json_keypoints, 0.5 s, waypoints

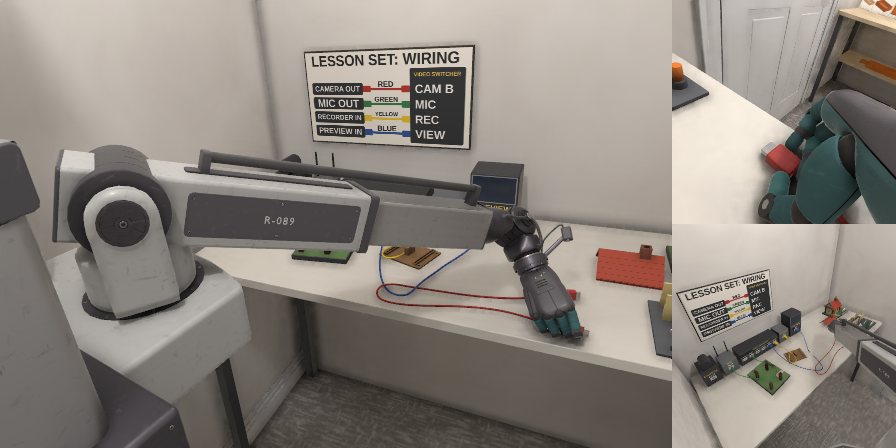R 567 -492 -2, 13 -44 -89, -90 -43 8, 9, tips 17 28 103, 17 68 105, 6 36 87, -8 31 78, -18 32 71. Base. Camera -246 -554 596, 73 53 -43, 56 -83 -8
{"arm": {"points": [552.1, -439.1, 105.0, 580.5, -485.4, -3.0, 554.4, -497.7, -0.7], "thumb": [17.0, 28.1, 103.3], "index": [17.4, 68.0, 105.5], "middle": [6.1, 36.2, 86.7], "ring": [-8.4, 31.2, 78.3], "little": [-18.4, 32.0, 70.6]}, "base": [0.0, 0.0, 0.000]}

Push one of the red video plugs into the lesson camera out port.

{"arm": {"points": [545.8, -441.9, 102.5, 580.3, -485.3, -4.8, 556.1, -496.7, -4.6], "thumb": [17.3, 29.8, 103.6], "index": [17.5, 65.0, 104.8], "middle": [6.6, 36.3, 86.1], "ring": [-8.3, 31.3, 77.3], "little": [-17.6, 32.6, 70.5]}, "base": [-0.2, -0.1, 0.000]}
